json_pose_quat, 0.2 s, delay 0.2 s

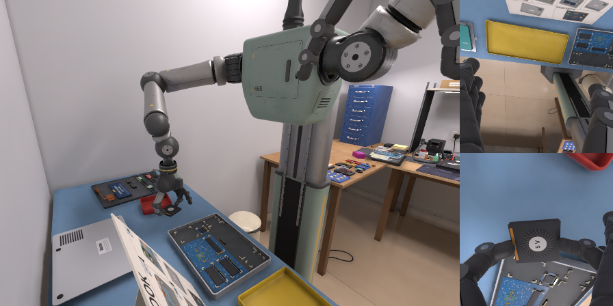R 414 -188 62, 1 0 -100, -93 -36 -1, 47, tips 0 -34 131, 23 83 143, 0 31 132, -23 83 143. L 412 363 513, 0 0 -100, 0 -100 0, 126, tips 0 76 145, 23 -74 147, 0 -74 147, -23 -74 147. Base. Camera 690 464 482, -62 -73 -28, -77 64 3
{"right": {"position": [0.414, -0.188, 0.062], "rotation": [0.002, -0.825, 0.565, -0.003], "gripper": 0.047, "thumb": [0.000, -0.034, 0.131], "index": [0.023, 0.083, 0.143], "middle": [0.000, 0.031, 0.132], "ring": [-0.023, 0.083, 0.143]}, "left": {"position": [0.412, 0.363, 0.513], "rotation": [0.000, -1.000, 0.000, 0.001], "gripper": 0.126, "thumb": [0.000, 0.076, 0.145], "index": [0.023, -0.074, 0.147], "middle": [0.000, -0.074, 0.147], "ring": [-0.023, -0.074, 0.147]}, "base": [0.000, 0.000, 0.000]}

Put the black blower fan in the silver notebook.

{"right": {"position": [0.409, -0.091, 0.034], "rotation": [0.004, -0.700, 0.714, 0.000], "gripper": 0.032, "thumb": [0.000, -0.020, 0.125], "index": [0.023, 0.080, 0.145], "middle": [0.000, 0.011, 0.124], "ring": [-0.023, 0.078, 0.144]}, "left": {"position": [0.412, 0.364, 0.513]}}
